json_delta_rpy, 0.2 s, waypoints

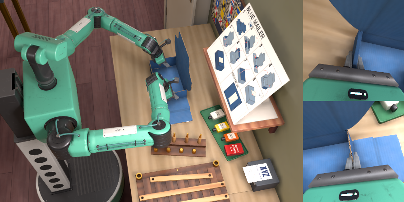R 654 44 886, 58 -2 -82, -4 -100 0, 2. L 666 284 884, 49 -1 -87, -1 -100 1, 10. Base. Camera 291 -955 2373, 12 55 -82, 97 -23 -1

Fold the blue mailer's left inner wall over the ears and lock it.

{"right": {"position": {"x": -0.8, "y": -0.5, "z": -3.0}, "rotation": {"roll": 0.4, "pitch": 0.4, "yaw": 0.0}, "grip": 0.00}, "left": {"position": {"x": 0.3, "y": 2.4, "z": -27.0}, "rotation": {"roll": 1.0, "pitch": 0.3, "yaw": 1.1}}, "base": {"forward": -0.1, "left": -0.1, "turn_left": 0.0}}
